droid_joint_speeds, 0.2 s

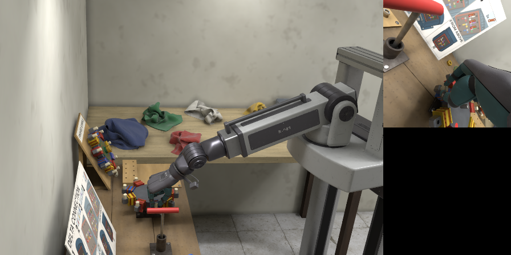R joints 8 71 28 -22 -35 10, 629 -118 86, -4 -26 -97, 99 -15 0, 0, tips 15 37 122, 16 64 122, 7 32 71, -7 28 64, -17 30 56. Torso joints 715. Base. Camera 1131 1182 986, -39 -83 -40, -91 40 7

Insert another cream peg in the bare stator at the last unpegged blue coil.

[0.00, 0.00, 0.000, 0.00, 0.00, 0.00, 0.88, 0.000, -0.047, 0.002, -0.002, 0.033, 0.005, 0.000, 0.005, 0.036, -0.004, 0.005, 0.032, 0.000, 0.000, 0.019, 0.000, 0.000, 0.000, 0.00]
